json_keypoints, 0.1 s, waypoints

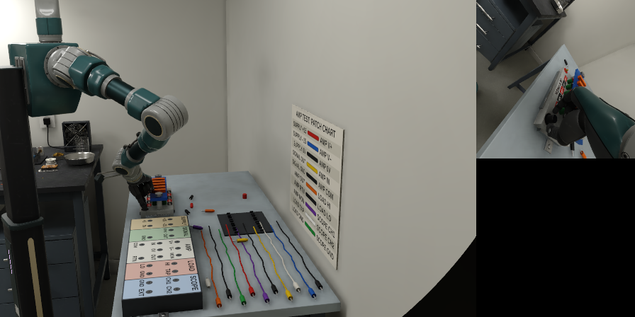R 276 -124 46, 27 -13 -95, 49 87 2, 13, tips 15 28 124, 16 67 125, 6 44 67, -10 41 59, -22 40 54. Base. Camera -447 -1554 627, 61 75 -26, 78 -63 -1
{"arm": {"points": [243.5, -108.7, 160.6, 268.1, -138.6, 45.9, 284.3, -110.1, 46.6], "thumb": [15.5, 27.8, 123.6], "index": [15.5, 66.9, 125.5], "middle": [6.4, 44.2, 66.7], "ring": [-10.1, 41.2, 59.3], "little": [-21.9, 39.8, 53.8]}, "base": [0.0, 0.0, 0.000]}

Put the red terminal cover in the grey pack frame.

{"arm": {"points": [243.1, -108.2, 161.0, 267.4, -139.1, 46.5, 283.7, -110.4, 46.9], "thumb": [15.6, 27.2, 123.7], "index": [15.2, 67.1, 125.5], "middle": [6.4, 44.3, 71.1], "ring": [-10.3, 40.7, 62.8], "little": [-21.2, 39.6, 57.5]}, "base": [-0.1, 1.0, 0.000]}
